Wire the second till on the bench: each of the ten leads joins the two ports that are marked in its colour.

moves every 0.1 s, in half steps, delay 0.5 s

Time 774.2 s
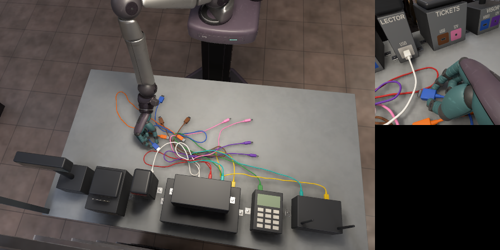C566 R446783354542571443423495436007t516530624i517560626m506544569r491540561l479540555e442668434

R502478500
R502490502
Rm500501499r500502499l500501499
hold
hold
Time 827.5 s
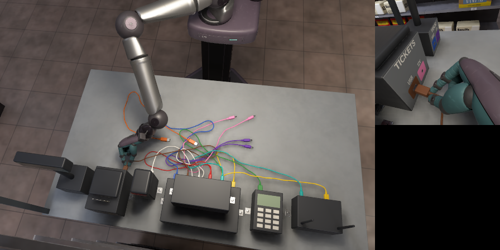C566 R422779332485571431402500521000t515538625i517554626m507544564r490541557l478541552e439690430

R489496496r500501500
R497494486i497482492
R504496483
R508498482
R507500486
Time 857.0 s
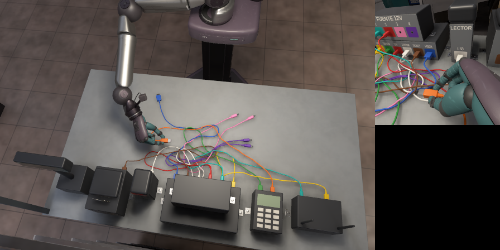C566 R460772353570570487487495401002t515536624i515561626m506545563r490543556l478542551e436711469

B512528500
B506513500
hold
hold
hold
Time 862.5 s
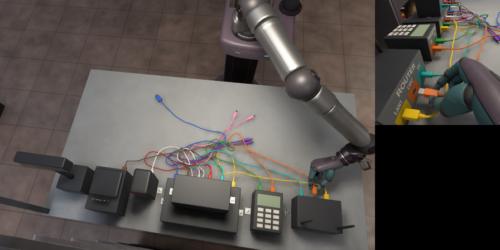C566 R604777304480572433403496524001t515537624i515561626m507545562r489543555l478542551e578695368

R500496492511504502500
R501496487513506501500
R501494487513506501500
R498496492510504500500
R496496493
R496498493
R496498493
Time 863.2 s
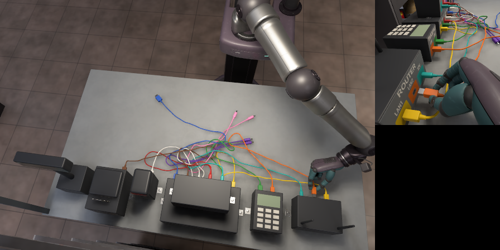C566 R605777303478574437404494526001t515537624i515561626m507545562r489543555l478542551e579696368

R497498495
R497498495500500498500
R496498493499500496500t502516494i503480493
R496498493499500494500t503520493i504477491
R496498491497500495500t504523491i505474489
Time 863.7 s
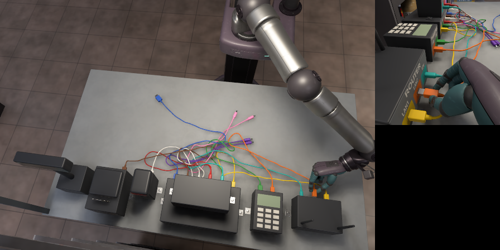C566 R604777301477577441404492527001t515537624i515561626m507545562r489543555l478542551e580698369

R496498489497500495500t504526489i506470487
R495498487497500495500t505528487i507467484
R495498487499500494500t506531484i507464481
R495498487
R494498483
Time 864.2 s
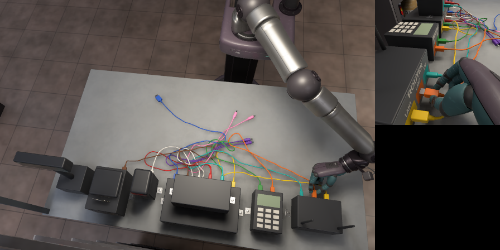C566 R604777300479578441404495527001t514538624i515562626m507545562r489543555l478542551e580698369

R495498479498498498500t507530485
R495498477
hold
hold
hold
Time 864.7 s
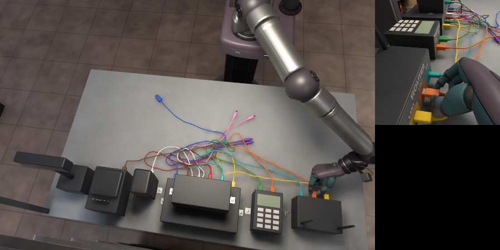C566 R604777299481578441404497528000t512540623i516562626m507545562r489543555l478542551e579698368

hold
R499498484
R500498482
R500498482
Rt510527486
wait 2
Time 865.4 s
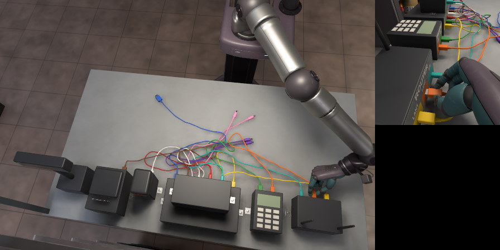C566 R604777298481578440404498528000t509541622i515563626m507545563r489543555l478542551e579698369

hold
hold
R501498484
R502498483
R502498483
hold
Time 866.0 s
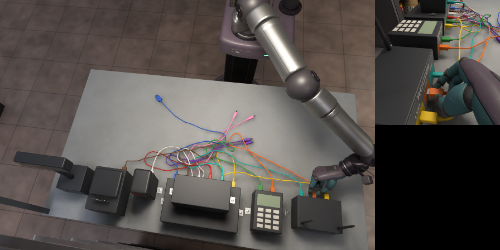C566 R604777297481578440404498528000t507544621i515565626m507545563r489543555l478542551e580699369

hold
Rt512523489
hold
hold
R500498490
R501498494
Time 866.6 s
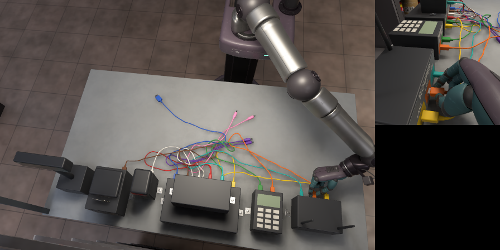C566 R605777296480578441404497528000t506545620i515567627m507545563r489543555l478542551e581699369

R502498498
R500498502
hold
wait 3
Rt505513495i502478493
Rt499500500i500499500
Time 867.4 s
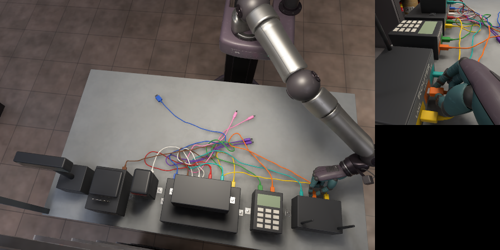C566 R604777297481578440404498528000t507545620i516566627m507545563r489543555l478542551e580698369

Rt500498500i500502500
Rt501496500i501504500
Rt503487502i501505499m500499503r500499502l500499501
Rt505485503m500499506r500498506l501497503
Rt506488503i500501499r500499504l501498506
Rt505493502i499496499m500500506r501498504l501499504
R497498507t504494501m500500505r500499505l500500502
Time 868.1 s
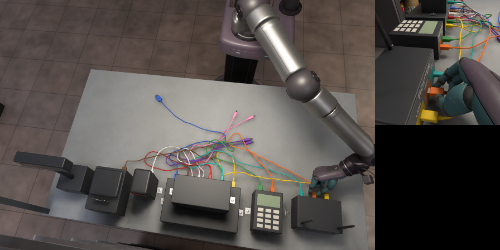C566 R605777296481578440404498527000t506543621i515570627m507545563r489543555l478542551e580698369

R491500514t503494501m500499505l500500502
R488502521496498501500t502494501i500498500m500500502
R490504529490494500500m500500502r500500502
R495506534486492501500t500499500l500500502
R497508535484490501500t499501500
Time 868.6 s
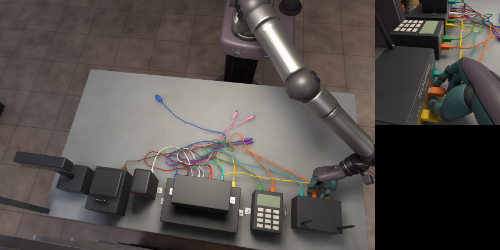C566 R605777296481577440404498527013t514529624i515571625m507544570r490540561l478540556e579698369

R500506529486492501500t499502500
Rl501500501
hold
Rl501499501
hold
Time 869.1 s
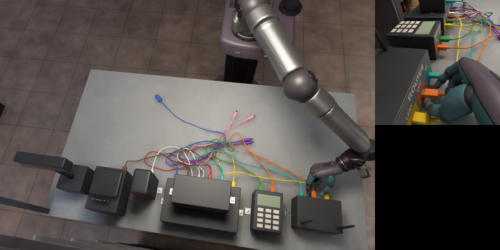C566 R603778301483574435403499524017t516523625i515569625m507544574r490540566l478540558e575694367

hold
R495498503
R493498504
R493498504
hold
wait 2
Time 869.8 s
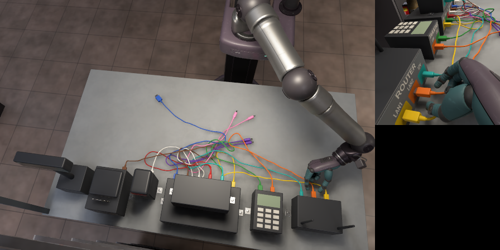C566 R604778303485570431402500521016t515525625i515569625m507544574r490540566l479539560e575693367

Rt500506500i500495500
hold
Rt500506500i500495500
Rt499505500i500495500
Rt499505500i500495500
Rt500505500i501494500
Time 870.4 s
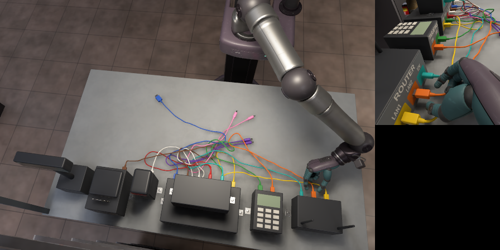C566 R603778304485570431402500521014t515526625i515568626m507544574r490540566l479539560e574693367

Rt500505500i501494500
Rt500505500i501494500
Rt500505500i500494500
Rt500502499i500497499
Rt501511497i502489497m500500499r500500499l500500499
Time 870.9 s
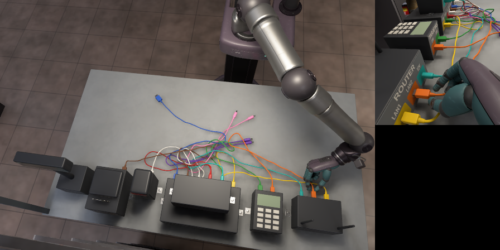C566 R603778304485570431402500521001t515535625i516559626m507544574r490540566l479539560e574693367

Rt502518494i503482493m500500497r500500497l500500497
Rt503523492i504480492l501500497
Rt502521493i503482493m500500497r500500497
Rt502520494i503484494m500500497r500500497l501501497
Rt502513496i502489496m500500497
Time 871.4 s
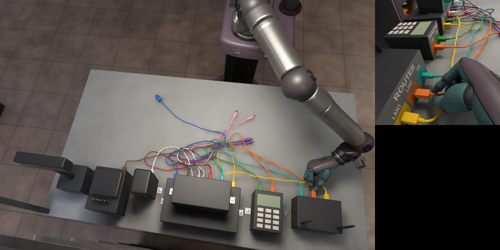C566 R603778304485570431402500521000t514537625i516554626m507544574r490540566l479539560e574693367

R498498500500498502500t501515495i499486495m500500497r500500497l500500498
Rt502513496i500488496m500500497r500501497l500500498
Rt502512496m500500497l500500498
Rm500500497r500501498l500501498
Rr500501498
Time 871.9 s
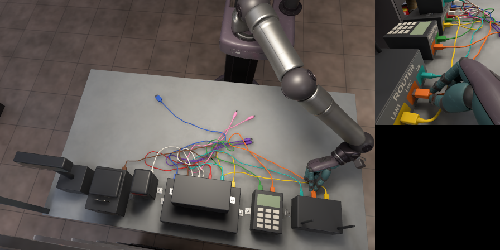C566 R603778304485571431402500521000t514539625i519554627m507544569r490540561l479540555e574693367

R502498500m500501498l500501499
R503496497
R507496496t502513496r499502499l500501499
R507494494500500498500t502515495i501486495
R505496493t503517494i502484494
R502496489t503518494i503482493m500500499
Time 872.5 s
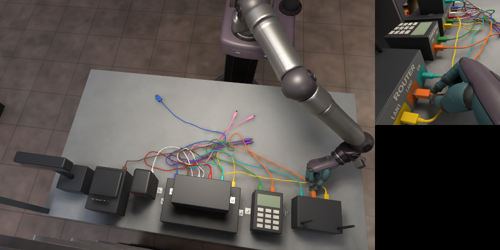C566 R603778304485571431402499520000t514538625i517554626m507544564r490541557l478541552e575693367

R499498488t504520493i504480492
R499498484t504521492i504478491
R496498482
R496498480i504477491
R495498479
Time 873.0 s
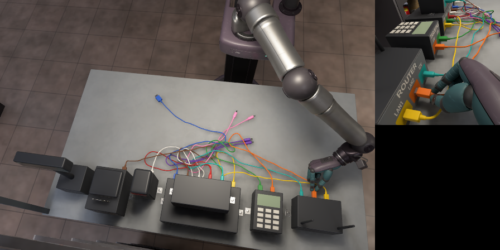C566 R604778303485571431402499521000t513540625i517555627m507545563r490543556l478542551e575693367

R495498477
R494498473
R494498471
R495498468
R495498466
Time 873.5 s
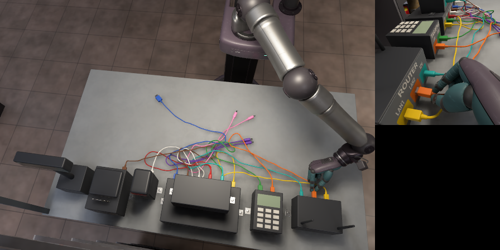C566 R604778303485572432402499521000t512541624i516557627m507545563r490543556l478542551e576694367

hold
hold
hold
hold
hold
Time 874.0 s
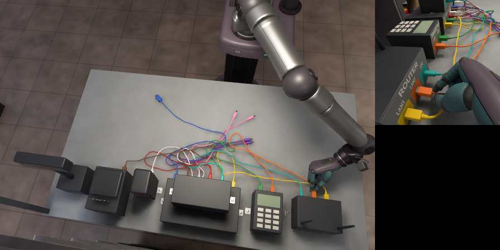C566 R604778302485572432402499521000t512542624i516557627m507545563r490543556l478542551e576695368

hold
R494500481
R495500487
R496500493
R498500498
R498498502
R499498506
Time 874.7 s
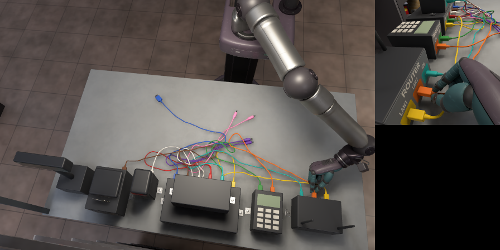C566 R604778302485572432402499521000t512542624i516557627m507545563r490543556l478542551e576695368

R499498506
hold
R499498504500500500500
hold
hold
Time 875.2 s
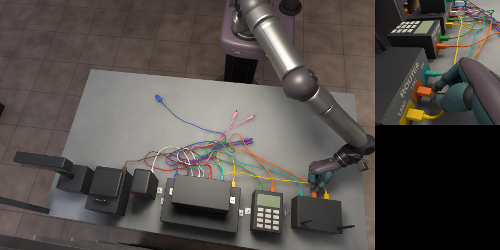C566 R604778302485571431402500521000t514541625i517557627m507545563r490543556l478542551e576694367

Rt502519493
Rt502510496i501485494m500499503r500499502l500499501
Rt501494499i499501498m500499506r501497504l501497503
Rt500484500i497513499m500499510r500498508l501498507
Rt500482500i497516499m499500509r500499507
Rt500486500i498514499
Rt500495500i499506500r500500502l500500502
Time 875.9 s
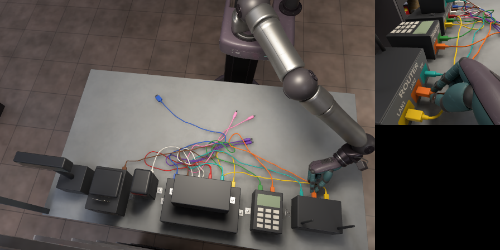C566 R604778302485571431402500521000t514540625i518556627m507545563r490543557l478541551e576694367

Ri500501500r500500501
R499494504i500499500r500500501
R502478518
R501460534
R490438555500508500500
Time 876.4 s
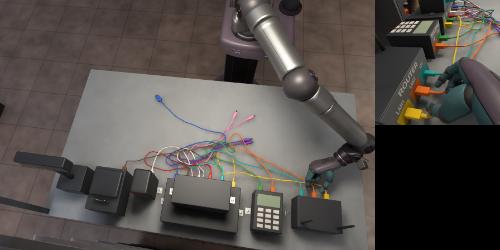C566 R604778303485571431402500521020t515522624i515572625m506544574r490540565l479539559e576693367

R472424569500518500500
R443424576500532500500
R418434575500542502500e462430502
R399452573500550502500e471426508
R389470573500552502500e483424514
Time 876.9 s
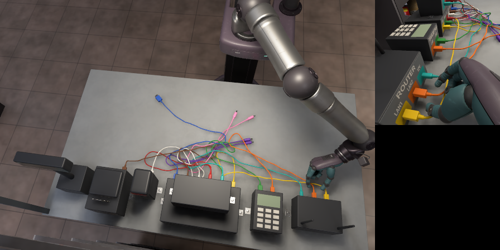C566 R604773307485571431402500521019t515523625i515571625m506544574r490540566l478539559e574688367

R383486574500554502500e467444509
R379494573502554502500
R377496574502554502500
R379498573502554502500
R379498573502554502500
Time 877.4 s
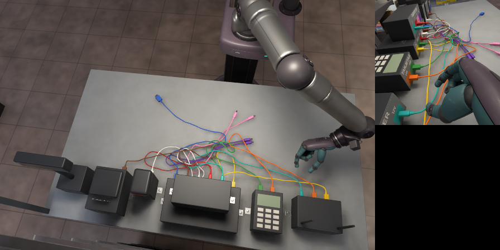C566 R587760323466571438412499548019t515523625i515571625m506544574r490540566l478539559e566672368

R381498573502554502500
R379498573500554502500
R380496571500552502500
R378498571500552502500
R380498571502552500500
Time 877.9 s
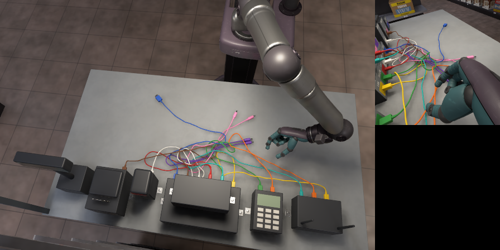C566 R561760338444571457437498578019t515523625i515571625m506544574r490540566l478539559e552666368

R378498571502552500500
R378498571502552500500e399486536
R378498571500552500500e401486542
R378498571500552500500e402488546
R378498571502552500500
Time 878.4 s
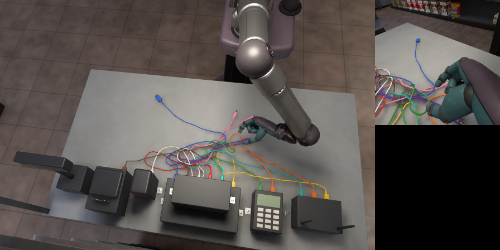C566 R535759354431570481471497596019t515523625i515571625m506544574r490540566l478539559e533661371

R376498572502552500500
R376498572502552500500
R376496572500552500500
R376498572500550500500
R378500571500550500500
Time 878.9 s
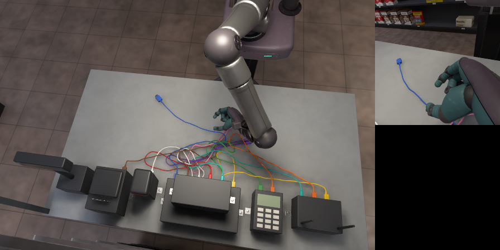C566 R508759369430570509509496600019t515523625i515571625m506544574r490540566l478539559e512658380

R378512569502552502500
R382526569502552500500
R395544562502550500500
R411556552500544500500
R433556539500536500500
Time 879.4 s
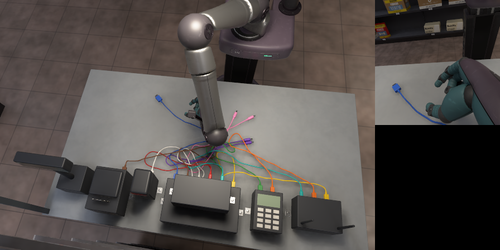C566 R482759385438571535546496589019t515523625i515571625m506544574r490540566l478539559e494656392

R451546529500526502500
R471528519500516500500
hold
hold
R502500502
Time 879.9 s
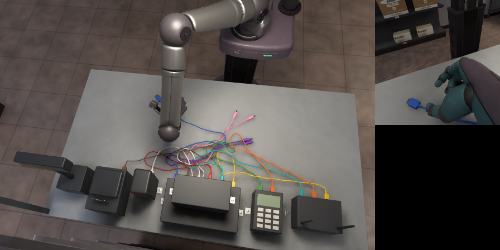C566 R461768398455570555574494567019t515523625i515571625m506544574r490540566l478539559e481667400

hold
hold
hold
hold
R504498499
hold
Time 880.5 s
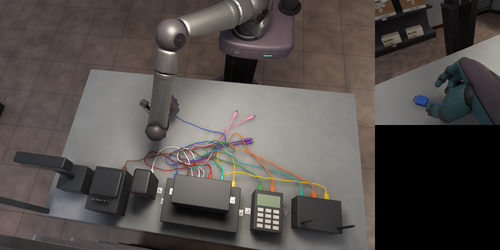C566 R457772400459570558578494562019t515523625i515571625m506544574r490540566l478539559e479672402

hold
R502500502
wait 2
R495508513
R487518525498502500500
R481530537
R479538537
R482542532498502500500
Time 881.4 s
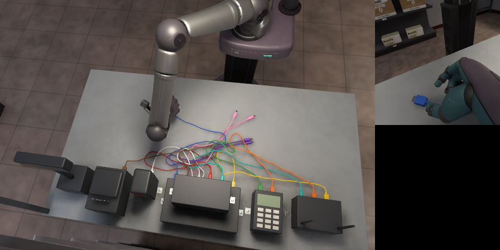C566 R457772400459570558578494562019t515523625i515571625m506544574r490540566l478539559e479672401

R489542523
R493534514
R498528509
hold
hold
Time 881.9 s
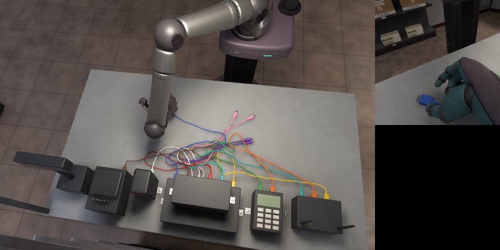C566 R454777405460571558579495561019t515523625i515571625m506544574r490540566l478539559e476676404

hold
hold
Rt498505500i500496500
hold
Rt498505500i500496500
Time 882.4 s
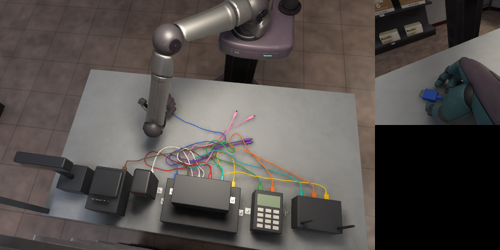C566 R452783407460571558579495561019t517523625i515571625m506544574r490540566l478539559e475680404

Rt498506499i500495500
R503502503t498506499
Ri500495500
Ri500495500
Ri500496499
Rt499512496i502488496m500500497r500500498l501500498
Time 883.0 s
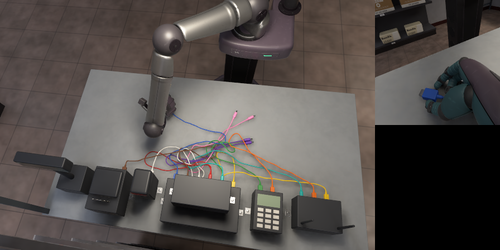C566 R452784407459571558579495561012t518528625i515567625m506544574r490540566l478539559e475680404

Rt499520493i503481493r500500497
R502494502t500522492i503480492m500500497l501501497
R502480502t499522492i503479492m500500497r500500497
R502464500t500518494i503482494m500500497r500500497l501500498
R502450500t500512497i502489497m500500497l500500498
R500446502t500509497i501491497m500500497r500500497l500500498
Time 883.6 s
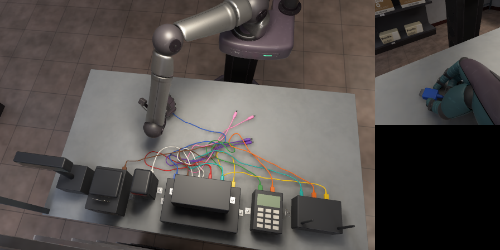C566 R452784407459571558579495561007t518531624i516562625m506544573r490540565l479539558e475680404

R500448502m500500497l500500498
R500462502m500500497r500501497l500501498
R502478502m500500497l500501498
hold
R502496502t501510498m500501497r500501498l500501499
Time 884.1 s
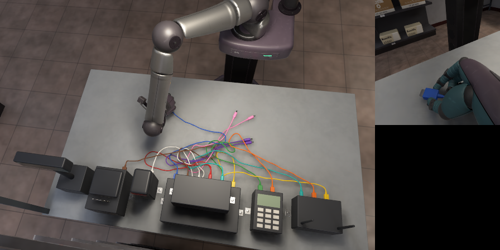C566 R453778407460571558579495561006t516532624i515562625m506544568r490540561l479540555e476674405

hold
hold
Rr499502499l500501499
B500498500
B500489500
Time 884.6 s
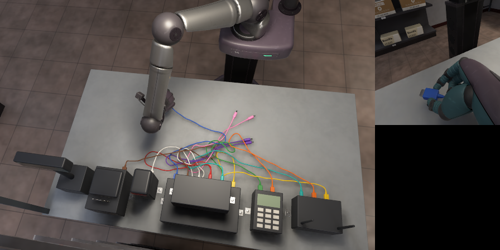C566 R452772408460571558579495561007t516531624i515562625m506544564r490541557l478541552e476670406

B501476500
B502461500
B502450500
B502443500
B502442500
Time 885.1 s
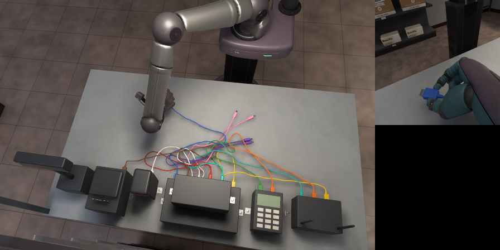C566 R452772408460571558579495561007t517531624i515563625m506545562r490543556l478542551e475670407

B502446500
B502453500
B501464500
B501477500
hold
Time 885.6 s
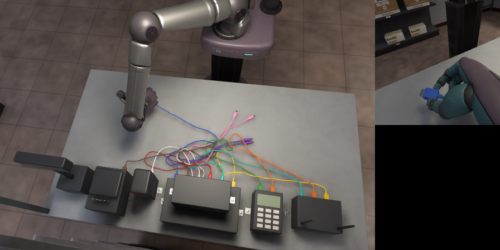C566 R427772411460571558579495561007t517531624i515563625m506545562r489543556l478542551e448670410

hold
hold
Rt502510497i501491498
hold
hold
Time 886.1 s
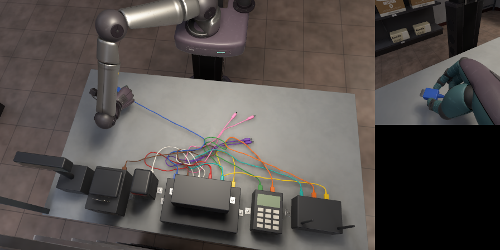C566 R407772414460571558579495561007t516532624i515563625m506545562r489543556l478542551e431670412

hold
hold
R498496492500490500500t502510497i502487496
R496494480500478500500t502514496i502484495
R493492467500462500500i503484495
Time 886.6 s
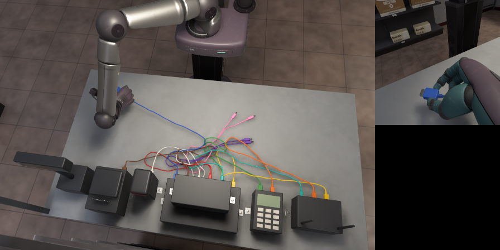C566 R408772413460571558579495561007t517532624i515564626m506545562r489543556l478542551e432670412

R489492459500452500500t502515495
R485490452500444500500i503484495
R484490446498438502500
R481490443498434502500
R481494441498434500500
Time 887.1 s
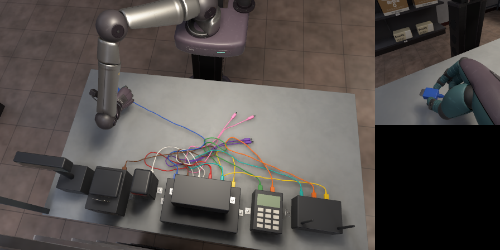C566 R407772411456571555574495567006t517532624i515563625m506545562r489543556l478542551e433669410

R479496441500434500500
R477496442500432500500
R477496442500432500500
R477496442500432500500
R475498442498432500500t500516495i502482494
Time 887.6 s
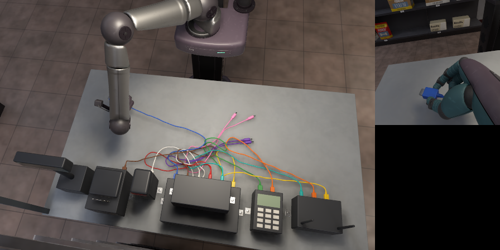C566 R403770399436571531539496592006t518533624i516563626m506545562r489543556l478542551e440664403

R473498442498432500500
R473496440498434500500t500515495i502484494
R473496440500434500500t500519494i503481493
R473498440500434500500t501522492i504478491
R471498441498432500500t501526490i505475490
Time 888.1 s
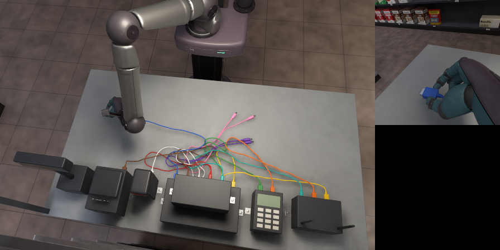C566 R397770385430571496490495599006t519533624i516563626m506545562r489543556l478542551e446659400

R471498441498432500500t501529488i505472488e490490519
R469496441498432500500t502532485i506469485
R469494441498432500500t502533484i507468484
R468496439500432500500i506468484
R467504433500436500500t501532485
